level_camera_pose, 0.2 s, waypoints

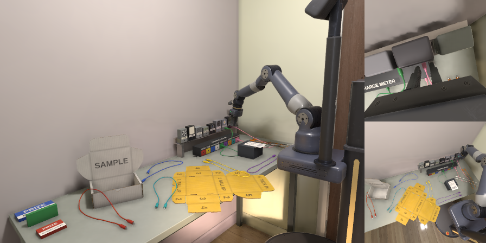R 361 423 1875, -17 97 16, 71 1 70, 25. Base. Camera 549, -1 20 98, 100 4 0
R590606719483597516571501570025 B500500500

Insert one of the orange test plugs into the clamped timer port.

R599602717483597516570501572025
